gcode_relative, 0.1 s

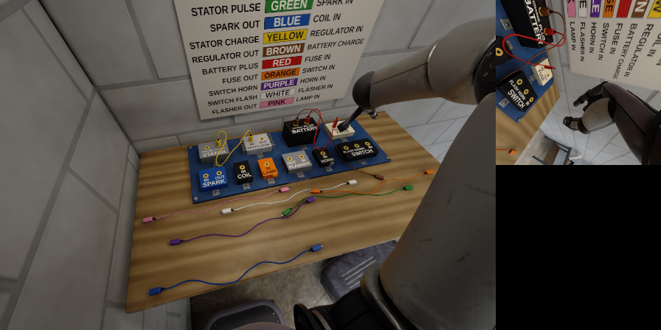R 506 -478 249, -9 -69 -72, 99 -14 1, 14, tips 13 21 105, 13 59 106, 5 36 62, -8 34 55. Base. Head -14 52. Camera 124 -20 613, 60 -15 -78, -25 -97 0

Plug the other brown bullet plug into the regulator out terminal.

G91 G1 X-11.3 Y-13.9 Z-13.9 A0.3 B0.0 C-4.0 S14.3
